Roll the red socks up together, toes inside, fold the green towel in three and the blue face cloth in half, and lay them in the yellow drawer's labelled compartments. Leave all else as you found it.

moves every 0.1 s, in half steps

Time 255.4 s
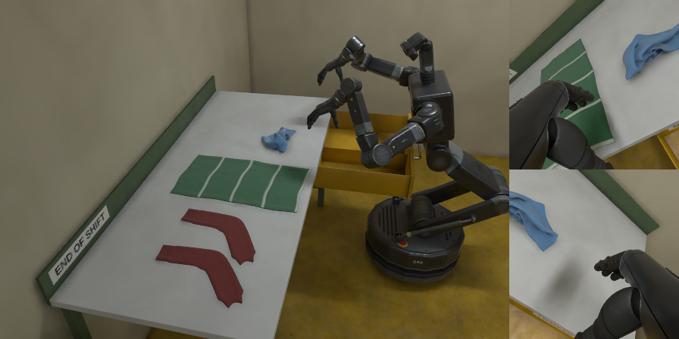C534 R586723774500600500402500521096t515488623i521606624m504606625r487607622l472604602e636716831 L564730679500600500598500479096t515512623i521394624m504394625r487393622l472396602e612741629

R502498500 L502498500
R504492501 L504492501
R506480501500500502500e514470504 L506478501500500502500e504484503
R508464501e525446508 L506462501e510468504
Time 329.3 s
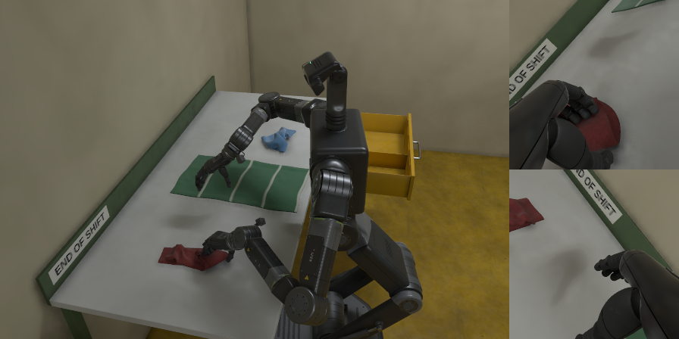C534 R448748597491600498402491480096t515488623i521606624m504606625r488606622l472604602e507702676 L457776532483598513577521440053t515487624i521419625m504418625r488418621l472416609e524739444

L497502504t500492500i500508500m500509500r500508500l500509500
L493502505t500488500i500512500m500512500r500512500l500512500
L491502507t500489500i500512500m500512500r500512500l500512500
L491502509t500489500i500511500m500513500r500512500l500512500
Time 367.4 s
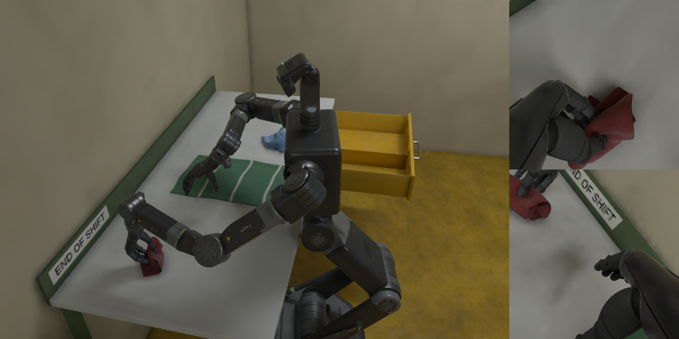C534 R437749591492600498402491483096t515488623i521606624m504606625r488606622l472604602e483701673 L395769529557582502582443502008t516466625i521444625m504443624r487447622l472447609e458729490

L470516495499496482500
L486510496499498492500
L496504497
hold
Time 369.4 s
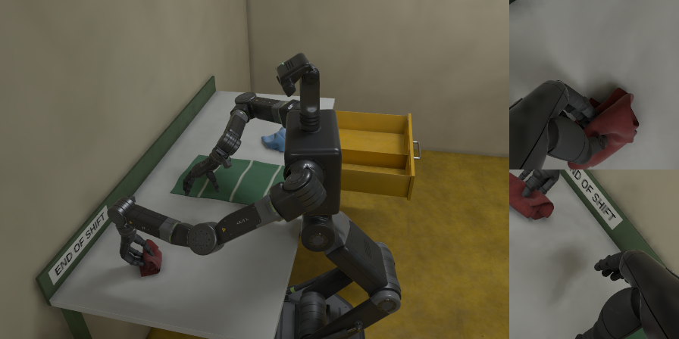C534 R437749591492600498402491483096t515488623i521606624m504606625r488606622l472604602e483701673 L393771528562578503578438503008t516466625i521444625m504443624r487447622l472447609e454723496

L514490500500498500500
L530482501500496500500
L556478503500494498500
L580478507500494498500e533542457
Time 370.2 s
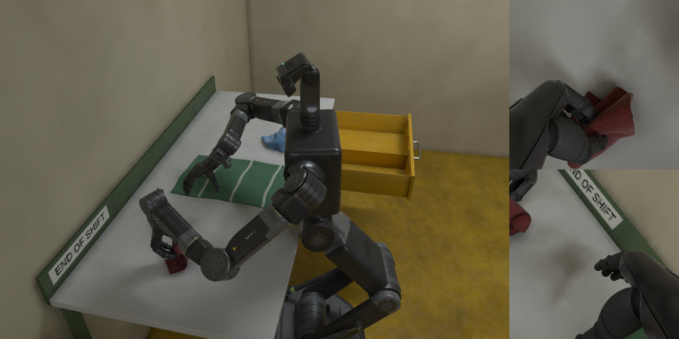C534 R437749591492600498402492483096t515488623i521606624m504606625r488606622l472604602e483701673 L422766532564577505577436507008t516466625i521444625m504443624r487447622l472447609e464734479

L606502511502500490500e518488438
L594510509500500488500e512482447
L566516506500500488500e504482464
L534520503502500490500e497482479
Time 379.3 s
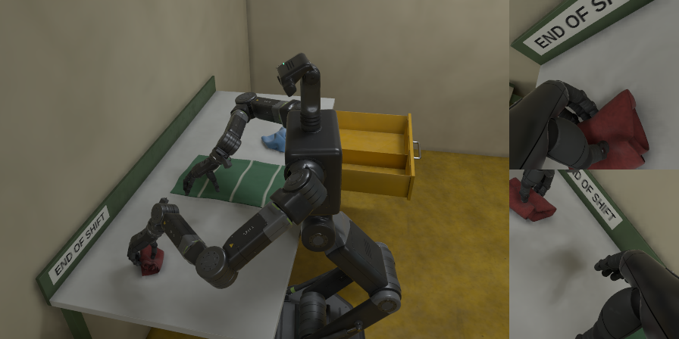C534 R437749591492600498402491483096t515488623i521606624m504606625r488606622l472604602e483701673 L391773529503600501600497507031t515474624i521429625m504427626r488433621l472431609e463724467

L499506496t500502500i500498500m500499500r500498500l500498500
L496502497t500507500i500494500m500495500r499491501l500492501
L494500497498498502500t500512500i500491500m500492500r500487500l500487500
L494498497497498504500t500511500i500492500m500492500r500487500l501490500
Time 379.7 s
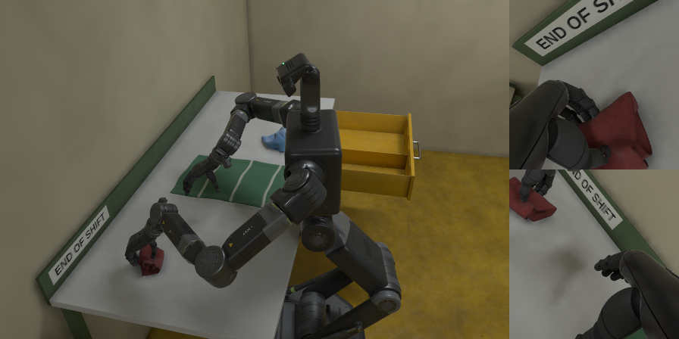C534 R437749591492600498402491483096t515488623i521606624m504606625r488606622l472604602e483701673 L390772528502600500600498508045t515482624i521422625m504422626r488423622l472422610e462724467

L494494497t500510500i500495500l500492499
L494486497500500502500t500507500m500498500r500497500l500496500
L494474497500500502500t500506500
L496452497500502502500
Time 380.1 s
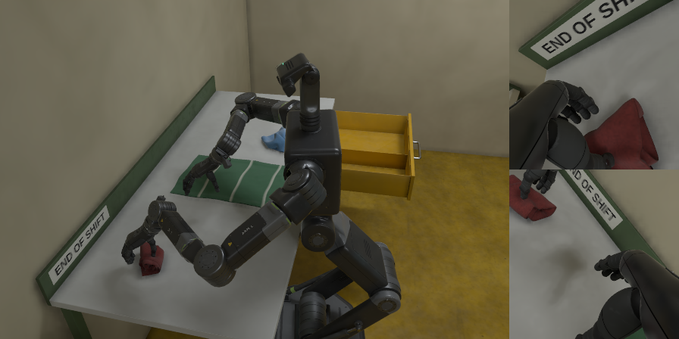C534 R437749591492600498402491483096t515488623i521606624m504606625r488606622l472604602e483701673 L388769528501600500600499508057t515491624i521419625m504418626r488418622l472416609e462723467

R501498496 L500434498500506502500t500501500
R492498485 L508428487500510502500t500498500
R481500467500502498500 L518436475500516502500t500497500
R467500440500504498500 L526454453500518502500t500497500e524470441
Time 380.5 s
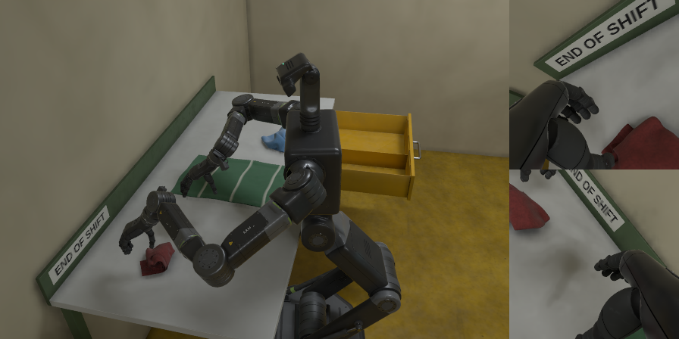C534 R434749586493600498402492483096t515488623i521606624m504606625r488606622l472604602e480701670 L390755525499600499600501499056t515490624i521419625m504418626r488418622l472416609e462718462

R454500420500504498500 L526472437502518502500
R446500408500506498500 L526486425502518502500
R442500404501506496500e435502399 L529492422502518502500t500499500
R444498404500506498500e444498396 L528492423502518502500
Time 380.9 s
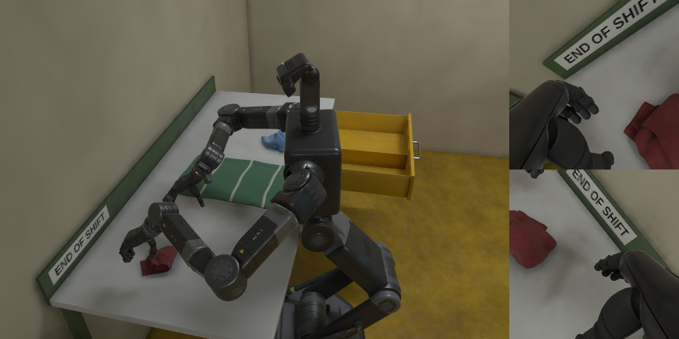C534 R423749567495600499401495487096t515488623i521606624m504606625r488606622l472604602e466703652 L396753509497600500599503487054t515488624i521419625m504418626r488418622l472416609e471713448

R444498406500506498500e452498395 L528492423501518504500
R444500406500506498500e462500395 L528492425501516504500
R442500406500504498500e469498390 L530492424500516502500
R444498408500504498500e479496391 L528490425500518502500
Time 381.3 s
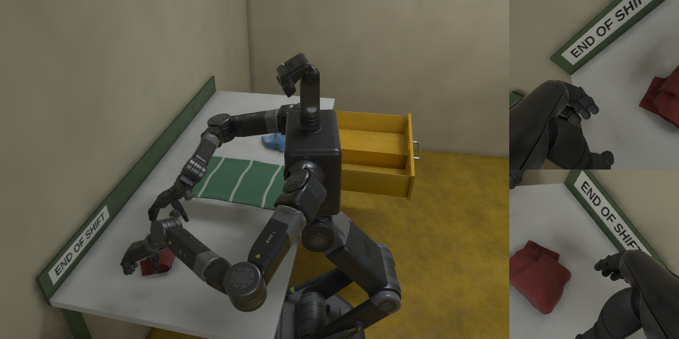C534 R411750547498600500400498491096t515488623i521606624m504606625r488606622l472604602e458702629 L401751493495600501597505474054t515488624i521419625m504418626r488418622l472416609e484707435

R444500408498506498500e486496386 L528492423501518504500
R443500410498506500500e494496386 L528490427501516504500
R448500417500504500500e502492387 L527492433500516502500
R461500437500504500500 L518494450500512502500
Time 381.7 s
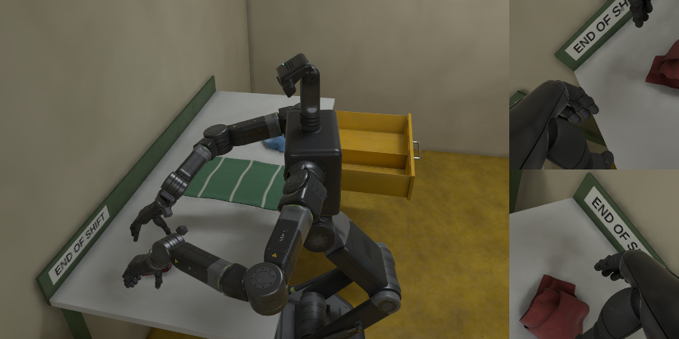C534 R400750528500600501400500494096t515488623i521606624m504606625r488606622l472604602e456701605 L406750478493600502593508463054t515488624i521419625m504418626r488418622l472416609e497700427

R476498462 L511496467502508502500
R488498484 L508496487
R496498497
hold
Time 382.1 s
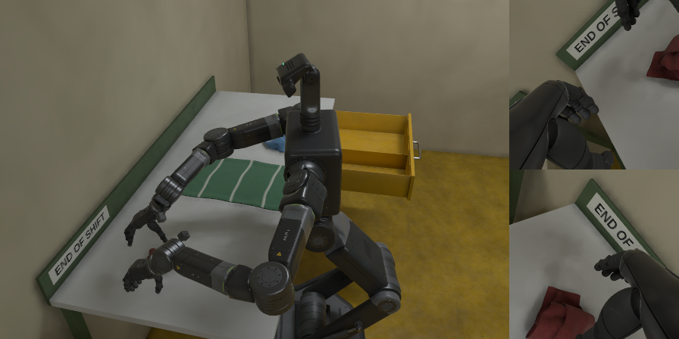C534 R397750524500600500400500495096t515488623i521606624m504606625r488606622l472604602e458700598 L407750475492600503592509461054t515488624i521419625m504418626r488418622l472416609e501697425

hold
hold
hold
hold
R504496503
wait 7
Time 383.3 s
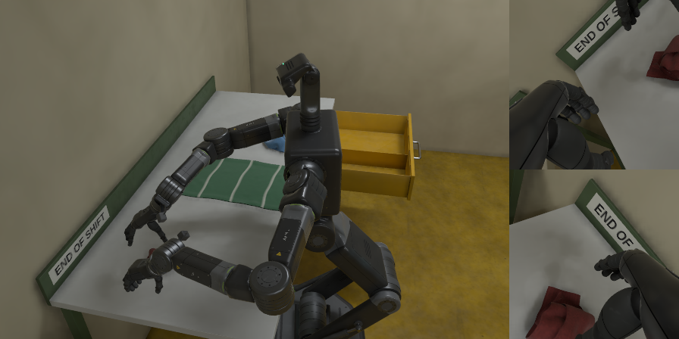C534 R397750524500600500400500495096t515488623i521606624m504606625r488606622l472604602e457700598 L407750475492600503592509461054t515488624i521419625m504418626r488418622l472416609e501697425

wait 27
R507508505500502500500
R513522510500504500500
R522544518500508500500
R525560520500508500500
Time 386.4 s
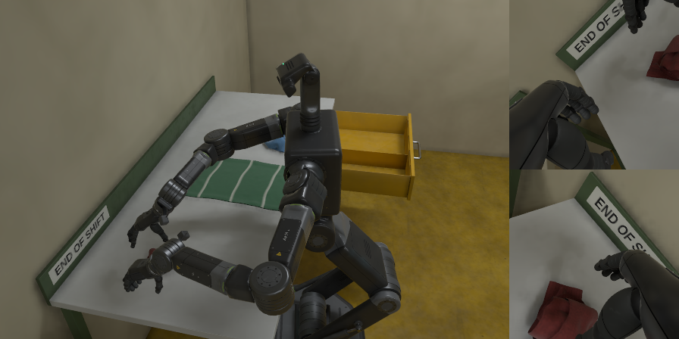C534 R399755526500600500400500498096t515488623i521606624m504606625r488606622l472604602e458703599 L407750475492600503592509461054t515488624i521419625m504418626r488418622l472416609e501697425

R523568518500508500500
R518566513500506500500e508532503
R513564508e509528497
R505556505e509526491
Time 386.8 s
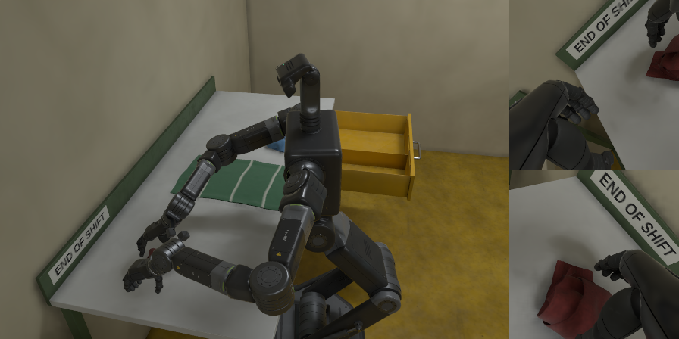C534 R403770529500600501400500503096t515488623i521606624m504606625r488606622l472604602e459711601 L408750475492600503592509461054t515488624i521419625m504418626r488418622l472416609e501698425

R502540500 L502496502
R502526502
hold
R504502503
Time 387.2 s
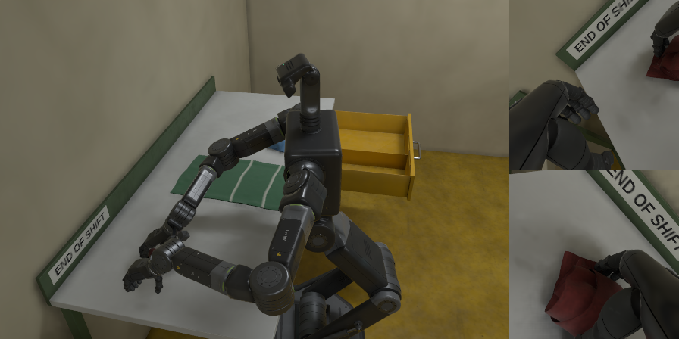C534 R403776529500600501400500503096t515488623i521606624m504606625r488606622l472604602e461714600 L407750475492600503592509461054t515488624i521419625m504418626r488418622l472416609e501697425

hold
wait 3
Rt500507501i500494501m500498500r500498500l500498501
Rt500513501i500488501m500492500r500493500l500494503
Rt500516501i500485501m500488500r500489500l500490505
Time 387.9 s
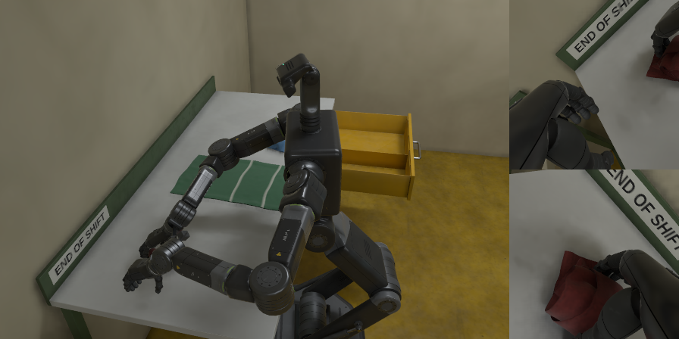C534 R403776529500600501400500503092t515494624i521600625m504604625r488604622l473600605e461714600 L407750475492600503592509461054t515488624i521419625m504418626r488418622l472416609e501698425

Rt500514500i500487500m500488500r500489500l500489505
Rt500513500i500488500m500488500r500489500l500488503
Rt500507500i500488500m500488500r500489500l500488501
Rt500508500i500495500m500488500r500489500l500495500
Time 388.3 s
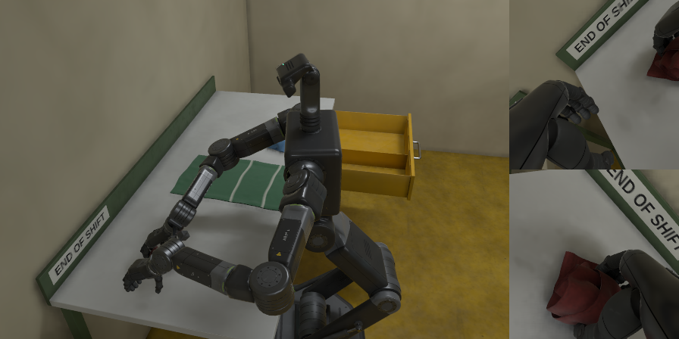C534 R403776529500600500400500503061t515510624i521583625m504588625r488589622l473584610e461714600 L407750475492600503592509461054t515488624i521419625m504418626r488418622l472416609e501698425

Rt500506500i500495500m500490500r500489500l500497500
Rt500504500i500497500m500495500r500495500l500498500
Rt500501500i500498500m500500499r500494500l500495500
Rt500506500i500496500m500499500r500494500l500495500
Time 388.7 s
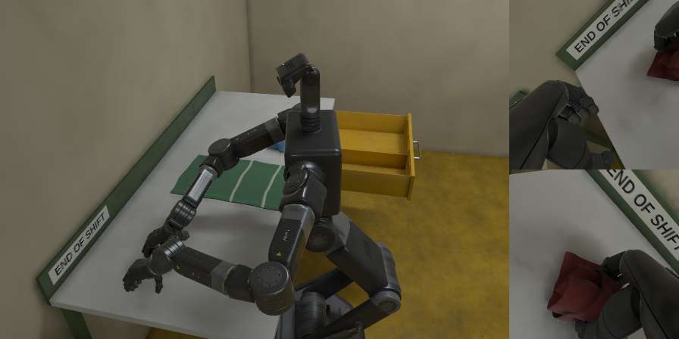C534 R403776529500600500400500503051t515514624i521579625m504580625r488580622l473580609e461714600 L407750475492600503592509461054t515488624i521419625m504418626r488418622l472416609e501698425

Rt500510499i500494499m500497499l500496500
Rm500497500
Rt500509499i500495500m500496500r500496500l500497500
Rt500507499i500496500m500496500r500496500l500496500
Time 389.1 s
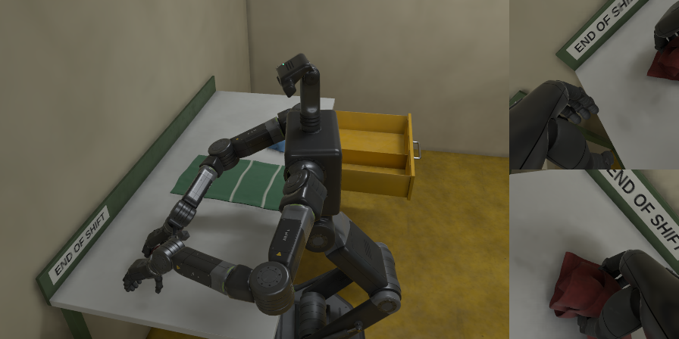C534 R403776529500600501400500503039t515522624i521574625m504578625r488574622l473576609e461714600 L407750475492600503592509461054t515488624i521419625m504418626r488418622l472416609e501698425

Ri500496500m500496500r500496500l500496500
Rt500505499i500495499m500496499r500496500l500496500
Rt500505500m500496500r500496500l500496500
Ri500496500
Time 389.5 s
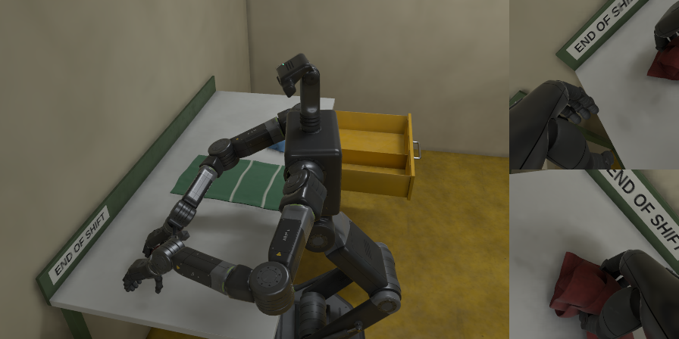C534 R403776529500600501400500503030t515527623i521569624m504573624r488569622l472571609e461714600 L407750475492600503592509461054t515488624i521419625m504418626r488418622l472416609e501698425

Rt500504500i500497500m500497500r500497500
Rt500505499i500496500m500497500r500497500l500497500
Rt500506499i500495500m500496500r500496500l500497500
R501488506l500497500
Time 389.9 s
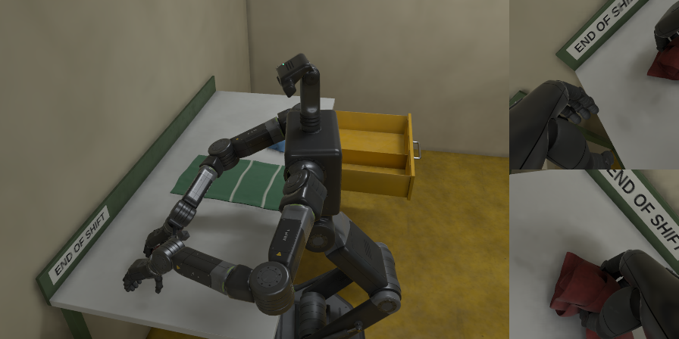C534 R403776529500600501400500503024t516529623i521567625m504570625r488566622l472568609e461714600 L407750475492600503592509461054t515488624i521419625m504418626r488418622l472416609e501698425

R502472512t500506499i500496499r500497499l500497500
R504446523t500506499i500495499m500497499r500497499l501497500
R509422534l501497500 L503496505
R513414549r500498500e483458556 L505496509
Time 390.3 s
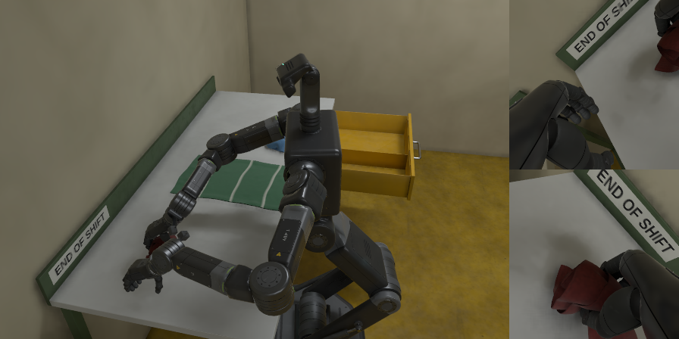C534 R404766533500600500400500503020t516531623i521565625m504567625r488563621l472565609e459710606 L407750475492600503592509461054t515488624i521419625m504418626r488418622l472416609e501698425

R515422561500502502500t500506499i500496499m500497500r500498500l500498500e487460567 L507496517498498500500t500499500i500501500m500501500r500501500
R518442580499504504500r500498500e495472580 L509496530t500495500i500505500m500505500r500505500l500504500
R521466595499506504500i499495499r500498500l500498500e504486590 L513496543500496500500
R524480607501506506500t500507498m500497499r500498500e513492599 L516498551500494500500t500495500i500505500m500505500r500505500l500504500
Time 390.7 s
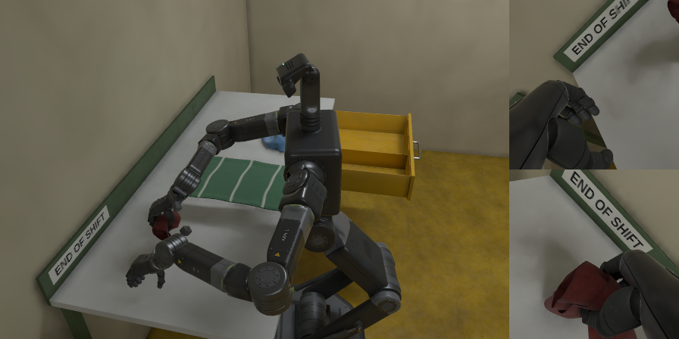C534 R407754548497600500400497505019t516531624i521564625m504566625r487562622l472563610e457704624 L409750481492600503592508462047t515485624i521423625m504422626r488422622l472419609e499698426

R525488611501506508500r500498500l500498500e521496600 L518498555500494498500t499500500i501500500m500501500r500503500l500504500
R525490613501506508500i500495499r500498500e529496600 L517496557500494498500t500494500i500503500m500502500
R525490613501508506500e535496597 L517496557t500498500i500501500
R525490609503506507500e542494594 L517496557498496500500t500495500i500503500m500502500
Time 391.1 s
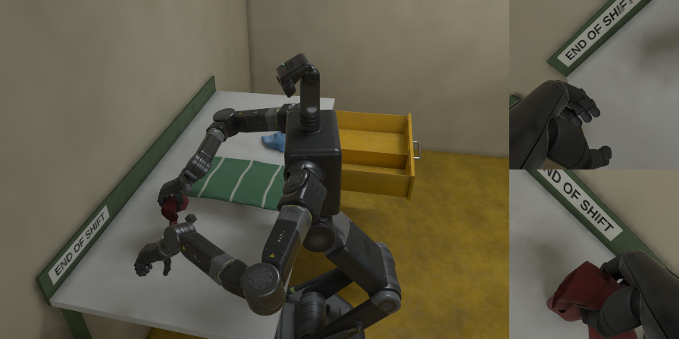C534 R411752571491600501401491510018t516532623i521564625m504565625r487561622l472562610e463703645 L412750492493600503594508466040t515480624i521426625m504425626r488425622l472423609e495702428

R525490611503506507500e550492595 L518498555498494500500t500501500i500500501m500501500
R525490611501506508500e556490592 L518498555500494498500i500500501
R525490611501508508500i500495499e563490589 L517498557500494498500t500501500i500499500
R525490611501508508500e570488584 L517496557i500500499
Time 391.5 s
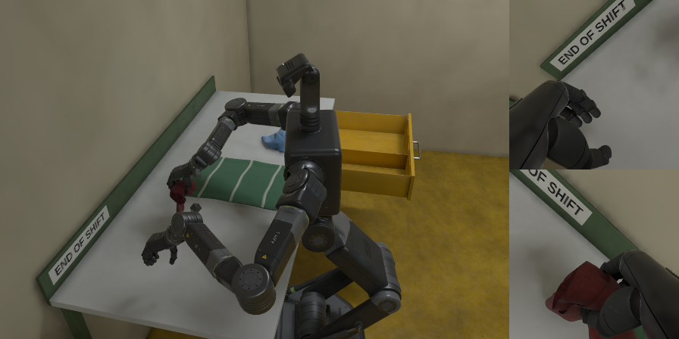C534 R416750594485599502402485514017t516532623i521563625m504565625r487561622l472562610e475702665 L415750504494600502595506470040t515481624i521426626m504426626r488425622l472423609e489706432

R525490611501506506500e578486581 L517496557498496500500
R525490611501506506500r500498500e585484576 L518496555498494500500
R525490609501506508500t500507499e589486567 L518496555500494500500
R527490612503508509500e593480563 L516498555500494498500
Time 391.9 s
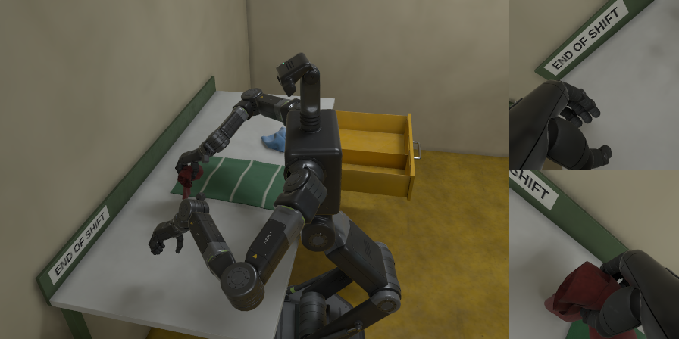C534 R420749617480598503404479518017t516532623i521563625m504565625r487560622l472562610e492699681 L418749515494600501596506474040t515481624i521426625m504426626r488425622l472423609e482711438

R527490610503508509500m500497500l501499500 L516498553
R532488606501510506500t500508498i500494499l501498500 L515498545500496500500
R543490602499512504500r500498499 L511498534500496500500
R556492594500514502500m500497499 L507498519
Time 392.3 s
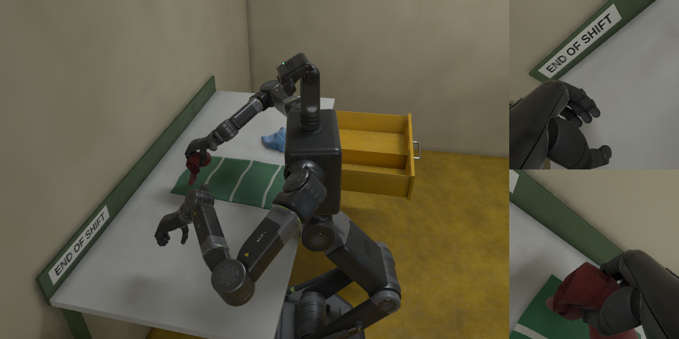C534 R426747640476597506406475525016t515532624i522563626m504564625r487560622l472561610e512695691 L421749525495600501597505477040t515481624i521426625m504426626r488425622l472423609e475715445

R565492591500518500500t501509498i499494498m500496499r500497499l500498499
R569494588500520498500 L502498500
R569494586500520498500i499494498
R569494586498520498500i500494498
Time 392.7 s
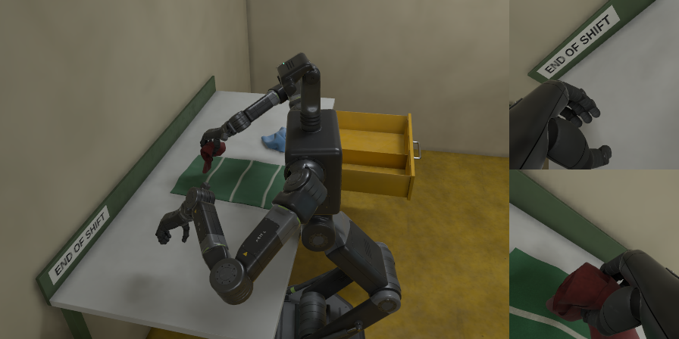C534 R440746659477597509410475537015t515532624i521562625m504563625r487558622l472559609e534689695 L421749526495600501597505477040t515481624i521426625m504426626r488425622l472423609e474716446

R569494586498522498500
R571494586500522498500
R571494586500520498500e596474483
R569494586498520498500
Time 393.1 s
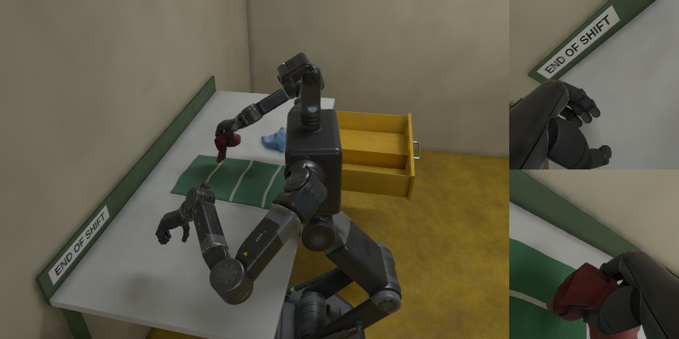C534 R455745677480597511417477550015t515532624i521561625m504562625r487558622l472559609e554683693 L421749526495600501597505477040t515481624i521426625m504426626r488425622l472423609e474716446

R569492588498520498500
R569494588500520498500
R569494588500522498500
R566494583500520498500
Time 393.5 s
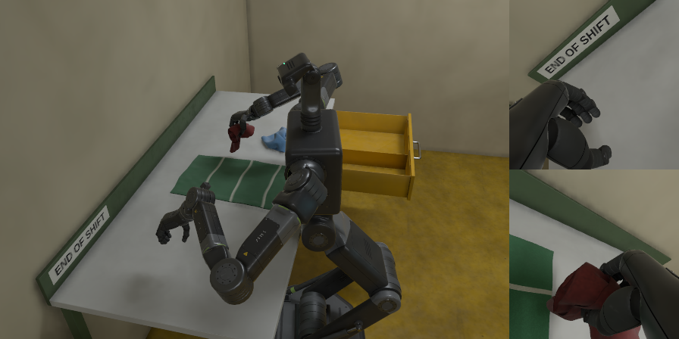C534 R469744696482598513425478562015t515532624i521561625m504562625r487558622l472559609e570677687 L422749526495600501597505477040t515481624i521426625m504426626r488425622l472423609e474716446

R564494579500520498500e555484470 L498500498
R549494562500516498500
R536496544500512498500
R517496523
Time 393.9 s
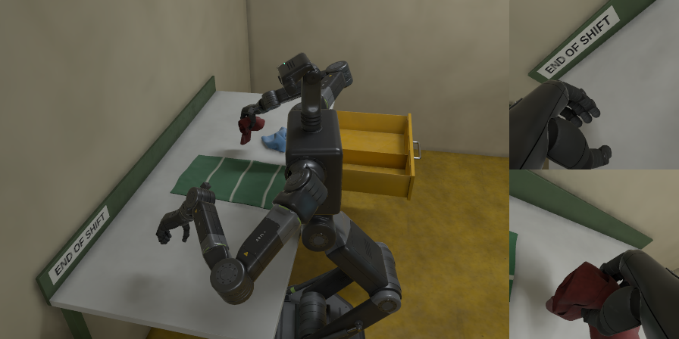C534 R480743710485598515432479570015t514532624i521561625m504562625r487558622l472559609e579674683 L422749526495600501597505477040t515481624i521426625m504426625r488425622l472423609e474716446

R505498507500502500500
R498498500
hold
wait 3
R497498495 L496502497
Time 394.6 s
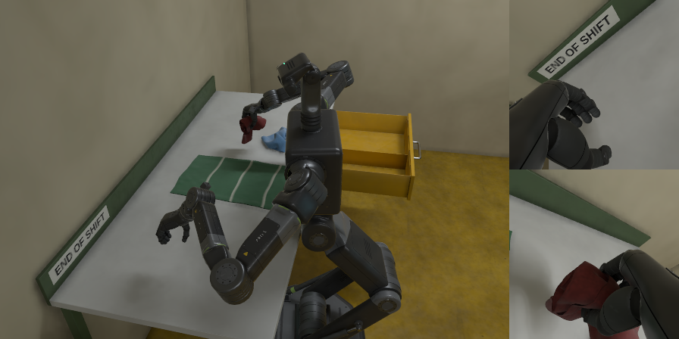C534 R481743711485598515432479571015t514532624i521561625m504562625r487558622l472559609e579674682 L422749526495600501597505477040t515481624i521426625m504426625r488425622l472423609e474716446

R495498495 L495502495
R495498495
hold
hold
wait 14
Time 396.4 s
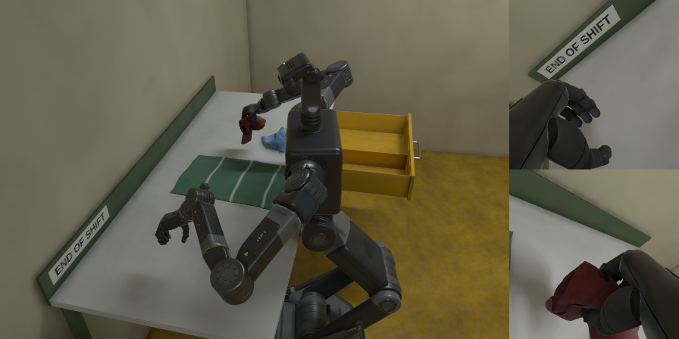C534 R481743710485598515432479571015t514532624i521561625m504562625r487558622l472559609e579674682 L421749526495600501597505477040t515481624i521426625m504426626r488425622l472423609e475716446

B498500500
B492499500
B485498500
B478497500
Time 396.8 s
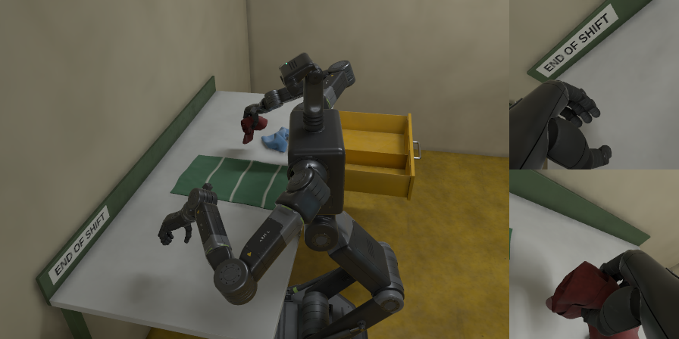C534 R484744711485598515432479571015t514532624i521561625m504562625r487558622l472559609e582674683 L425750526495600501597505477040t515481624i521426625m504426626r488425622l472423609e478716446

B471497500
B464496500
B458495500
B453495500
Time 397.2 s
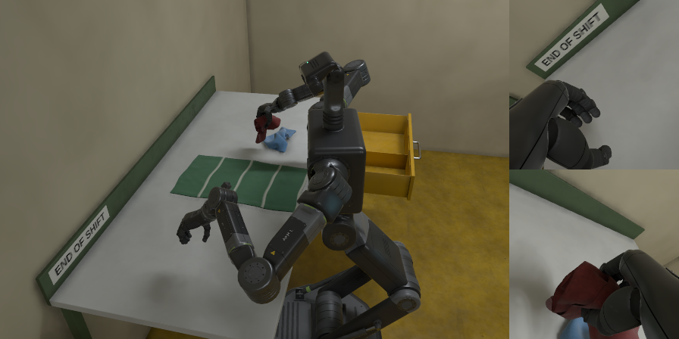C534 R501744711485598515432479571015t514532624i521561625m504562625r487558622l472559609e597674683 L441749526495600501597505477040t515481624i521426625m504426626r488425622l472423609e493716446

B449494500
B444493500
B441493500
B439493500
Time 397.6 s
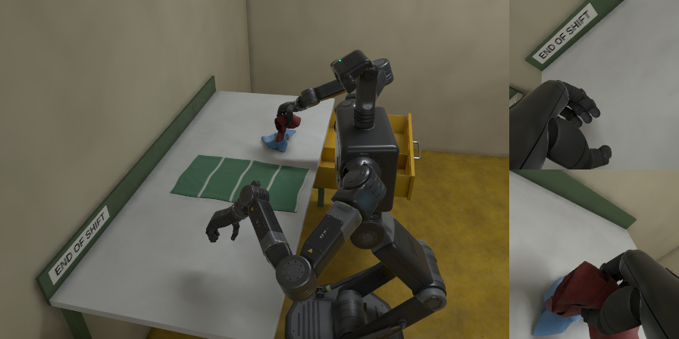C534 R526744712485598515432479571015t514532624i521561625m504562625r487558622l472559609e621674684 L466749527495600501597505477040t515481624i521426625m504426626r488425622l472423609e516716447

B436493500
B435493500
B435493500
B436493500
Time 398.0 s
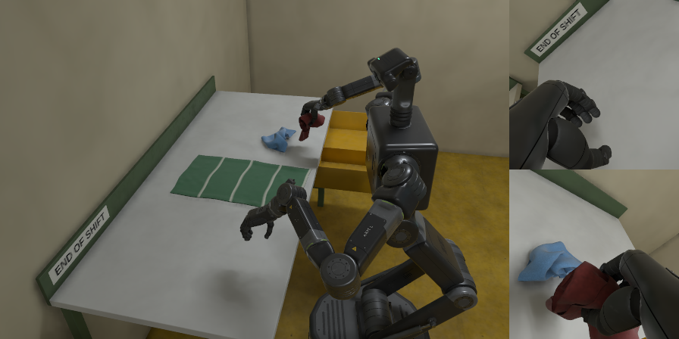C534 R554743712485598515432479571015t514532624i521561625m504562625r487558622l472559609e648674684 L494749527495600501597505477040t515481624i521426625m504426626r488425622l472423609e544716447

B437492500
B441493500
B443493500
B446494500
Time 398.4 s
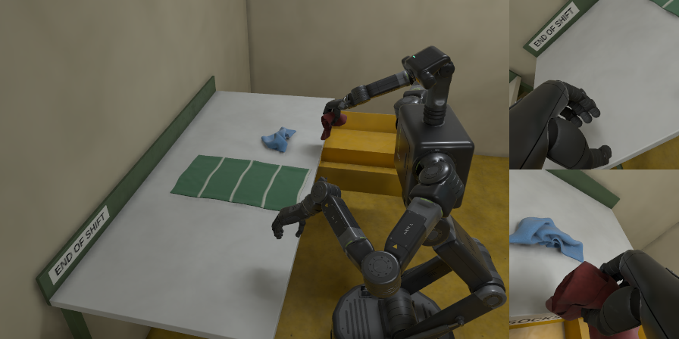C534 R580743713485598515432479571015t514532624i521561625m504562625r487558622l472559609e675674685 L520749528495600501597505477040t515481624i521426625m504426626r488425622l472423609e570716448

B450494500
B456495500
B462496500
B468497500
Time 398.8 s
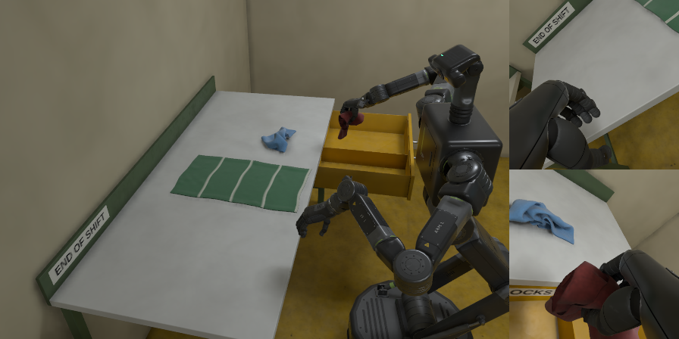C534 R598743713485598515432479571015t514532624i521561625m504562625r487558622l472559609e694674685 L539749528495600501597505477040t515481624i521426625m504426626r488425622l472423609e590716448

B475497500
B482498500
B489499500
hold
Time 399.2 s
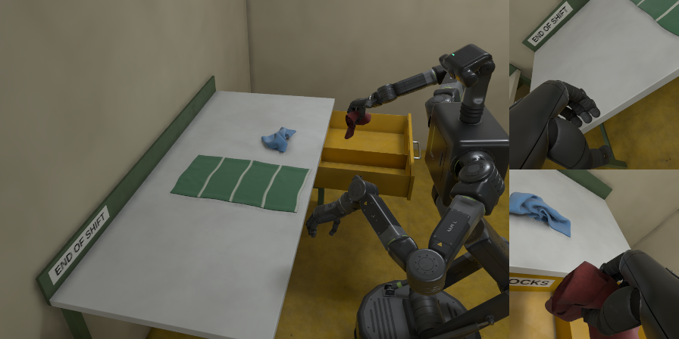C534 R605743713485598515432479571015t514532624i521561625m504562625r487558622l472559609e702674685 L545749528495600501597505477040t515481624i521426625m504426625r488425622l472423609e599716448

hold
hold
hold
hold
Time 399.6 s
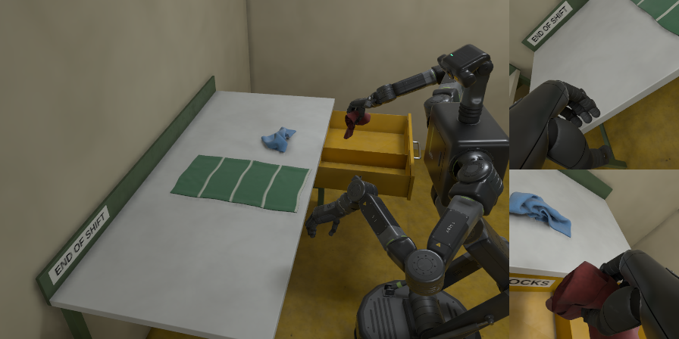C534 R605744713485598515432479571015t514532624i521561625m504562625r487558622l472559609e703674685 L545749528495600501597505477040t515481624i521426625m504426626r488425622l472423609e599716448

hold
hold
hold
hold
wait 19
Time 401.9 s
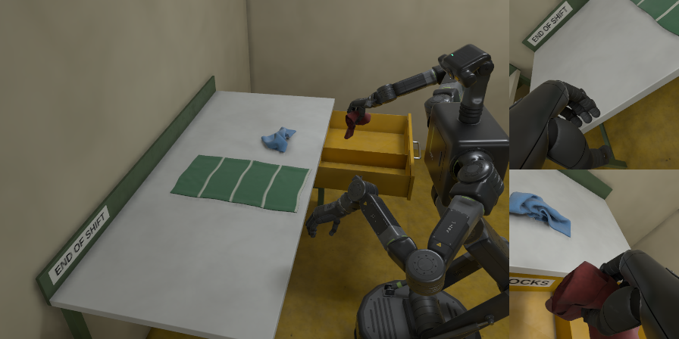C534 R605743713485598515432479571015t514532624i521561625m504562625r487558622l472559609e703674685 L545749528495600501597505477040t515481624i521426625m504426626r488425622l472423609e599716448

R498514498
R498534498498500498500
R496562497497500495500
R496586499497500495500
